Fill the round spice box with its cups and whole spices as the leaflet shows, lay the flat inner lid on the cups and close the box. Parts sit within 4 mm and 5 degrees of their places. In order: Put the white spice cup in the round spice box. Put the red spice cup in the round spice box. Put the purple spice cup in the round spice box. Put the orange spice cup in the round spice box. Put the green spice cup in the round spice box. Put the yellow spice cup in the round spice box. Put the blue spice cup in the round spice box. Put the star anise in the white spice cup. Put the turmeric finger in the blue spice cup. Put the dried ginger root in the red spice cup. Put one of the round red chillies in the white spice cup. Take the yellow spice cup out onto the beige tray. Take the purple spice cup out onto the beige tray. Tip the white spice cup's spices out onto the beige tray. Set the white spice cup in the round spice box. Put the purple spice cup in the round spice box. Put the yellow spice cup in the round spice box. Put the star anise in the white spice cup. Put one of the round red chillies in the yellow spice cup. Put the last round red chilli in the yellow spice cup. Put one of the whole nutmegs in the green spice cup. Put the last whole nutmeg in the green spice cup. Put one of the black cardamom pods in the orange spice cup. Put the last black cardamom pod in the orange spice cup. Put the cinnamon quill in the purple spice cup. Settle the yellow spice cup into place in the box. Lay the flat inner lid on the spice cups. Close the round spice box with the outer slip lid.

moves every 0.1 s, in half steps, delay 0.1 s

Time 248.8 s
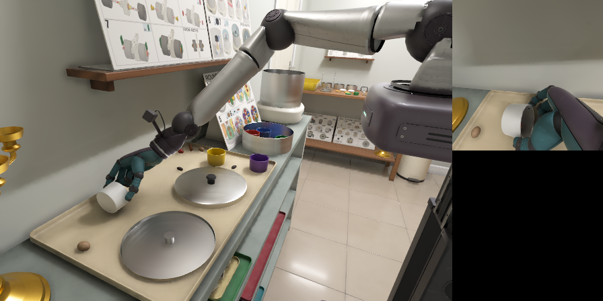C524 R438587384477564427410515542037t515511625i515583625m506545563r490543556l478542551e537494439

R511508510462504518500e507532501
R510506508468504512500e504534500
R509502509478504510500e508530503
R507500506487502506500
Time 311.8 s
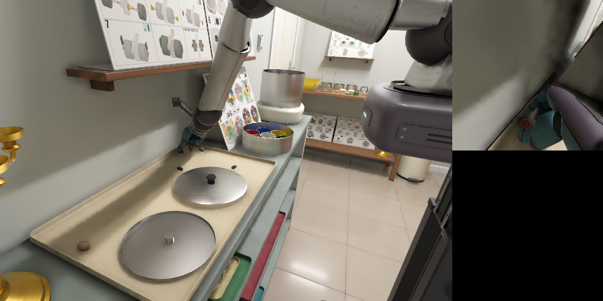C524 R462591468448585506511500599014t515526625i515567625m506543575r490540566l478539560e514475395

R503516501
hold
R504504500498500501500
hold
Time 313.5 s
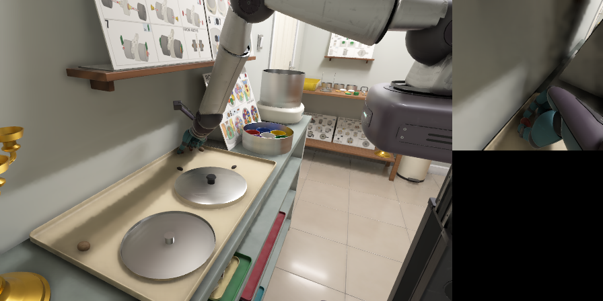C524 R463594468447585505511500599004t516533624i516560624m506543572r490540563l479539557e514477397

R522498476499500478500m500500497l500501498
R530498469497500470500t499503499
R528496465496500469500
R525496464496500469500
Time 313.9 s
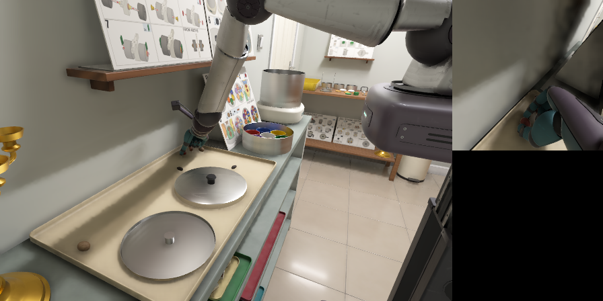C524 R466594466456590505511500599004t517533624i516561625m506544568r490541561l479540555e512480386

R522496466498500472500
R520496473499500474500i500496499
R518496481500500480500t500504499i501496499r500500499
R513498490t500503499
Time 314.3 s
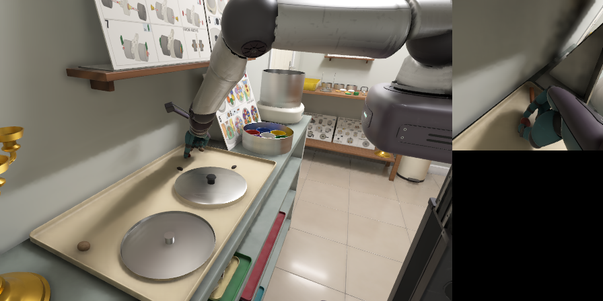C524 R470593460471596503511500599004t516533624i516561625m506544568r490541561l479540555e511493364

hold
Ri500497499
hold
hold
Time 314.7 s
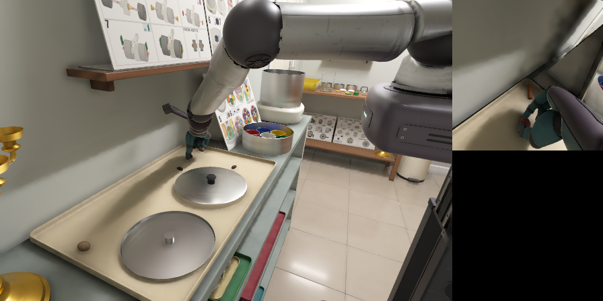C524 R471593458476597503511500599004t516533624i516560625m506544568r490541560l479540555e512496361

Rt500502500i500499500
Rt500501500i501500500
Rt500498500i500502500
Rt500496500i500504500
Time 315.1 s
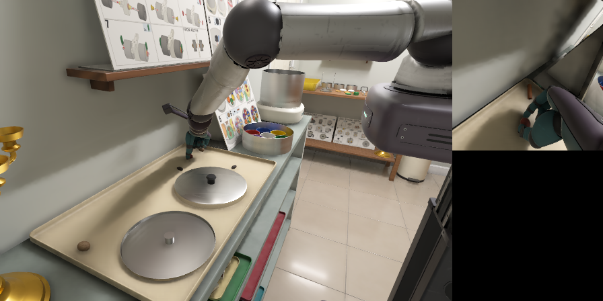C524 R471593458476597503511500599005t516532624i516561625m506544568r490541560l479540555e512496361

Rt500496500
Ri500503500m500500501r500500501l500500501
Rt500498500i500503500m500500502r500500502l500499502
hold
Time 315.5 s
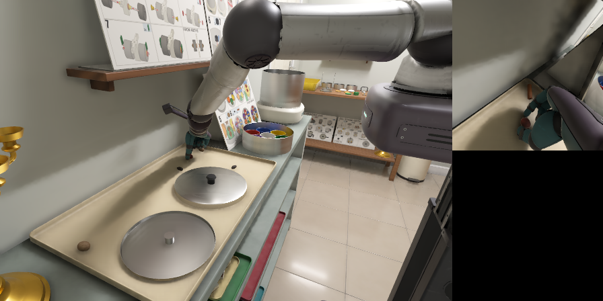C524 R471593458476597503511500599011t516528624i516565625m506544569r491541561l479540555e512496361

R503492501i499502500m500499503r500500502l500499502
R503480501t500499500m500499503r500500502l500500502
R504466500499500498500m500500502
R511456499499500494500m500500502r499500502l500500502
R517454499498500492500m500501502r499500502
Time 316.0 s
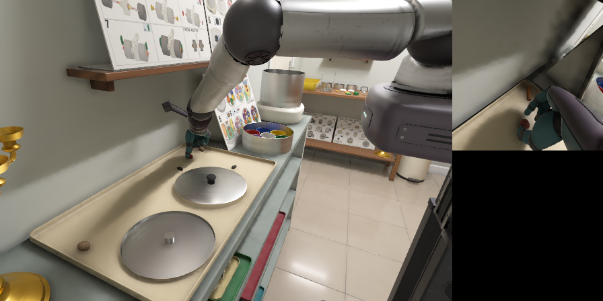C524 R471591458476597503511500599013t515527624i515567625m506543572r491541563l478539558e512494360

R521460497499500489500
R519470498498500490500l501500501
Rr500499501
hold
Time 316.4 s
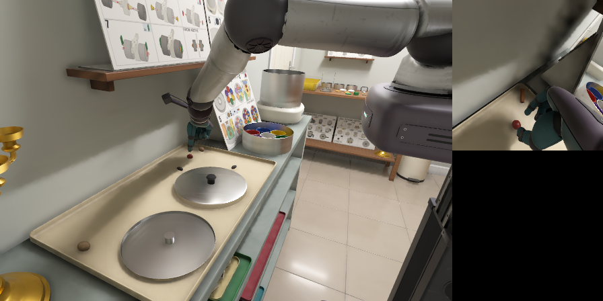C524 R474585458481598502510500599013t515527624i515567625m506543574r490541565l478539559e512490358

hold
R503498501
hold
Rt500499500
Rt499495501i499506501
Rt499484502i499518502
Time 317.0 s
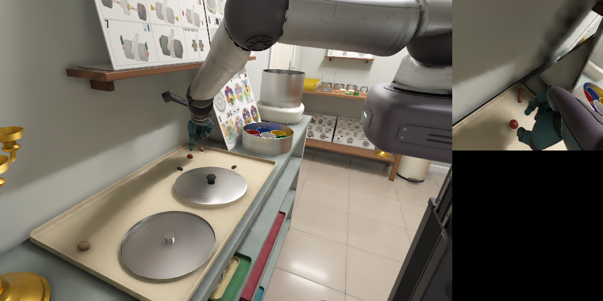C524 R475584458483599501511500599014t515527624i515567625m506543574r490540566l479539560e512489358

Rt500471501i500530500
Rt500467499i500531498
Rt501475497i501521497
Rt500487497
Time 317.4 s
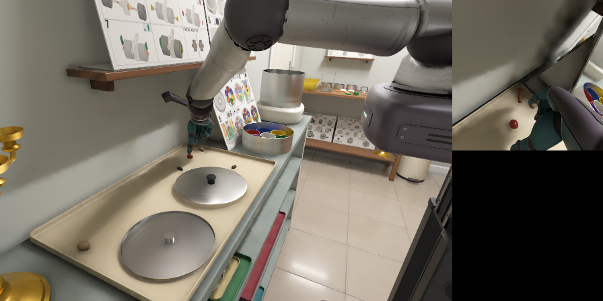C524 R475584458483599501511500599061t515495625i515600625m506544574r490540566l479539560e512489358

hold
hold
R499508503502504504500t500510501i500495501
R495520504501506506500t500516501i500489502
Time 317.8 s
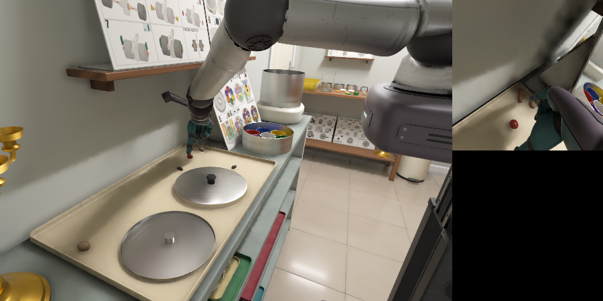C524 R475584458483598501511500599071t515488623i515605624m506544574r490540566l479539560e512489358

R495528504502508508500t500515498i500488501
R495530504502508508500t500512493i500492499
R499528503502508508500t501512485
R500526500502508508500t501510485i500493489
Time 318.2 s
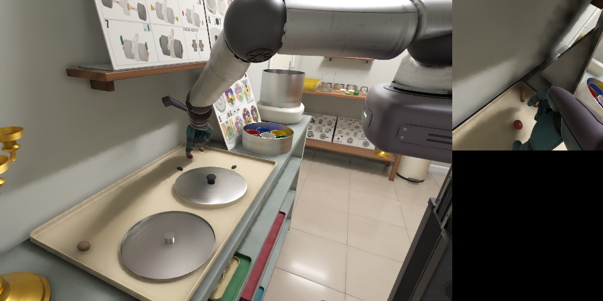C524 R473588458479598503515500599045t515507620i515590626m506544574r490540566l479539560e512493358

R502524499502508510500t501512489i500489482
R504522498502508510500t501511495i501489484
R503514497502512514500t501508498i501491491
R503510497503514516500i501494498
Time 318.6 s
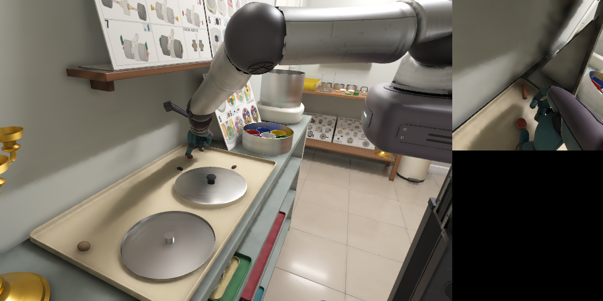C524 R473592458474596506519500598024t517522607i516578609m506544574r490540566l479539560e513498358

R503508497502514514500t500505498m500500499r500500499l500500499
R502510499t500499500i501496500m500500501r501500500l500500499
R503510501t500499500i501496500l501500500
R503510501501502502500i500498499m500500501l500500501
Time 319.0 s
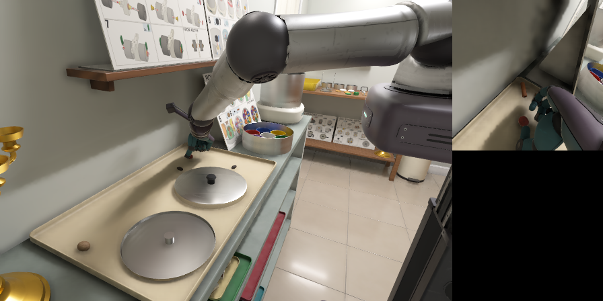C524 R473594458468594509526500597018t517525606i517571608m506544574r490540566l479539559e513501355

R503508501t500508498i501491497m500500498r500501498l500500499
R503510501t500501500i500499500m500500499r499500500l499500500
R503516501t500504499i501495499m500500499r499500499l500500499
R503520501t500497501i499504501m500500501r500500501l500500501
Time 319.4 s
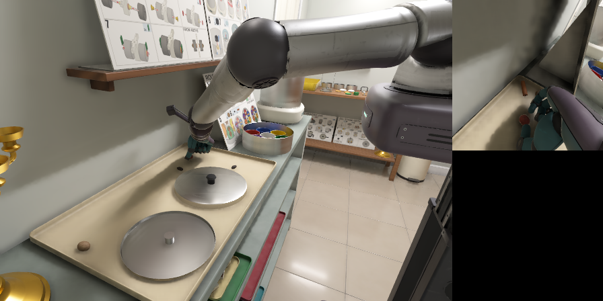C524 R473596458467594509527500596012t517527605i518566607m506544573r490540565l478539559e514503355

R503518501i499503501r500500501
hold
hold
Rt500499501
hold
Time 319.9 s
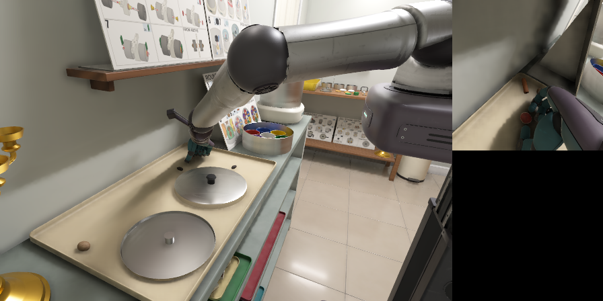C524 R473598458467594509527500596015t517526606i517569608m506544574r490540566l478539560e514505356

Rt500498501
R500500500502500499500
R498498501506500499500
R494500501510500498500
R494502501512500497500t500499501
R496504500510500498500
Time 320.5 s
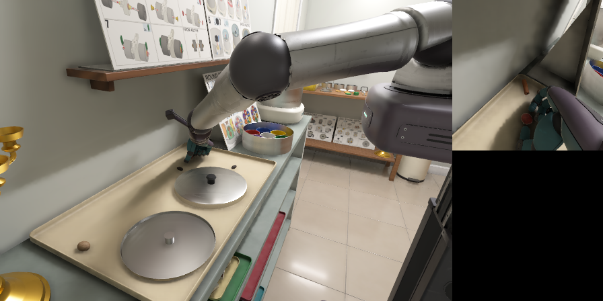C524 R472598458468594512527496596017t517525606i517569608m506544574r490540566l478539560e515507354

R498504501
Rt500499502
hold
hold
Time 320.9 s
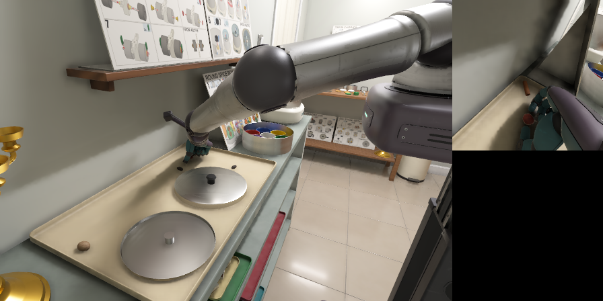C524 R471598458469594515527493596016t517525606i517569608m506544574r490540566l478539560e516512352

R503506501496500502500t501498502
R503506501492500502500
R503506501488500503500
R501504502490500502500
Rt500498502
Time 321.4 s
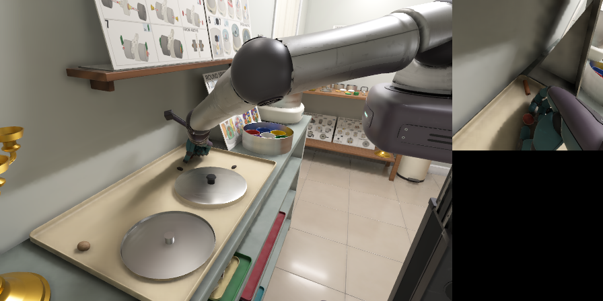C524 R471598458468594512526497596016t517525606i517569608m506544574r490540566l478539560e515508354

hold
R502502499498500501500t500498502
hold
hold
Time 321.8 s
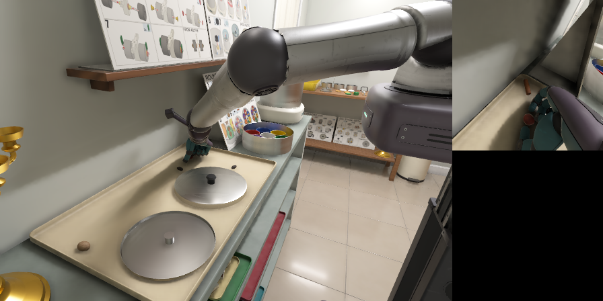C524 R471598458467594509526500596016t517525607i517569608m506544574r490540566l478539560e514506356

hold
Rt500504500i500495500
Rt500505500i501495500
Ri501495500
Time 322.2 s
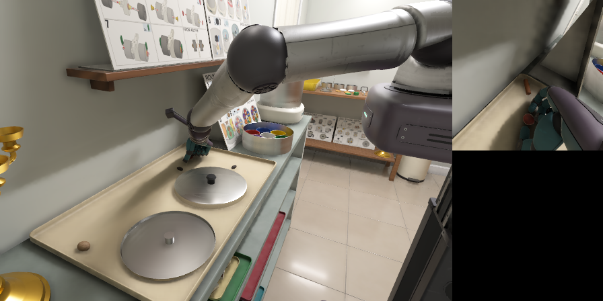C524 R471598458467594509527500596015t517526607i517567608m506544574r490540566l478539560e514505357

Rt500503500i501495500
Ri501495500
Rt499497500i500495500
Ri500495500
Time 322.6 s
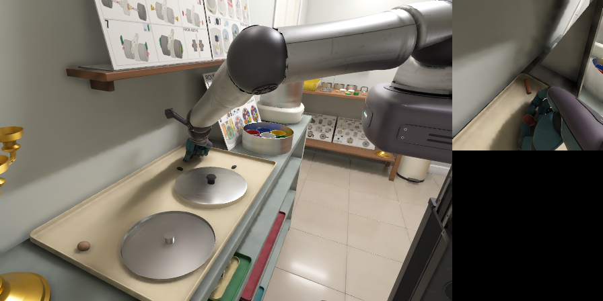C524 R471598458467594509527500596008t518529606i518561608m506544574r490540566l478539560e514505356

Rt499500500i500499500
Rt500504499i500498498m500500498r500500498l501500498
Rt500505499m500500497r500500497
R503498501t500504499i500496498m500500497l501500497
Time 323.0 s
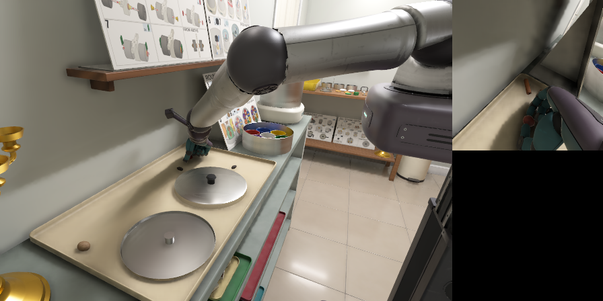C524 R471598458467594509527500596007t518530606i518559607m506544573r490540565l479539559e514505356

R503492503i501496499m500500497r500500497l501500497
R503482503m500500497r500500497
R503472501t500501499i501497499m500500497l500500498
R503466501t500500499i500497499m500500497r500501498l500501498
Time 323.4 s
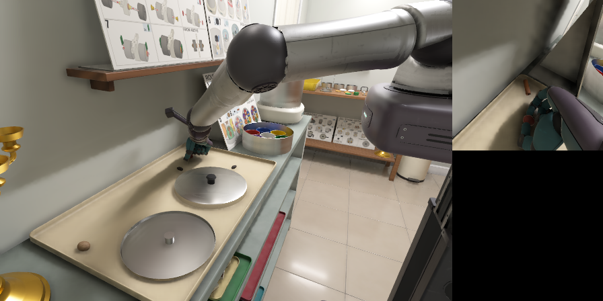C524 R471597458467594509527500596005t518531606i519559608m507544569r490540561l479539556e514505356

R504464500e501484488
R504470500e500486491
R502480499m500500501e501494493
Re502498495
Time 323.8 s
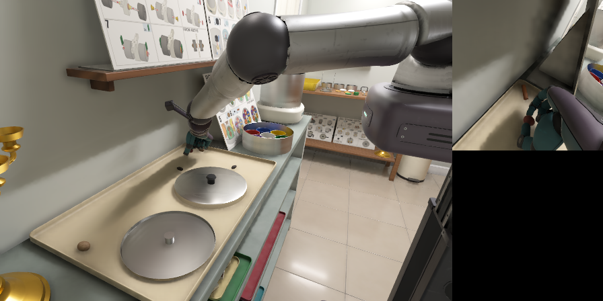C524 R471592458467594509526500596006t518530606i518559608m507544567r490541560l479540554e514501355

hold
hold
hold
R524494500499500498500
